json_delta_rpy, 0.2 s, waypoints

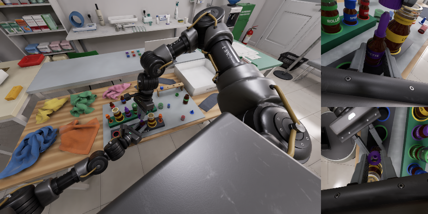R 447 -152 148, -2 34 -94, 100 6 0, 24. L 445 -147 52, 37 -88 -31, -92 -38 0, 31. Base. Head -36 51. Camera 111 -45 636, 51 -37 -78, -59 -81 0

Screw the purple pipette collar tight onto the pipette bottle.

{"right": {"position": {"x": 0.2, "y": -0.1, "z": -2.2}, "rotation": {"roll": 0.0, "pitch": 0.1, "yaw": -0.2}, "grip": 0.13}, "left": {"position": {"x": 0.1, "y": 0.0, "z": -0.3}, "grip": 0.19}}
